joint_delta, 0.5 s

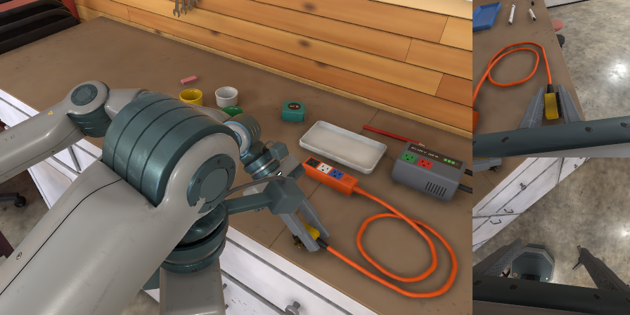R joints 127 14 -96 49 -64 115 -141, 668 -146 222, 0 0 -100, 0 -100 0, 128. L joints 107 24 -107 59 126 -42 -24, 896 83 28, 51 -57 -64, -75 -66 0, 29. Torso joints 461. Camera 688 -334 643, 9 74 -67, 99 -14 -2

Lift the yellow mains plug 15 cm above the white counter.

L500501501500500499500548
